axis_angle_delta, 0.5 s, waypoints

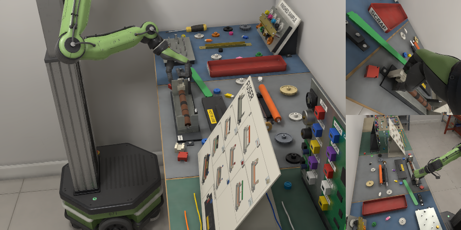R 341 -352 53, -2 -36 -93, 100 -6 0, 23, tips 15 20 125, 15 74 125, 7 44 74, -10 40 66. Base. Camera 158 -1817 843, 8 84 -53, 99 -14 -6

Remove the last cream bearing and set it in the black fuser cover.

position: 0.0 0.0 0.0; rotation: -0.68 -0.70 -0.23 0.1; gripper: 1.2; thumb: 0.0 0.9 0.0; index: 0.0 -0.9 0.0; middle: 0.0 0.0 -0.1; ring: 0.0 0.0 0.0
base: 0.0 0.0 0.0
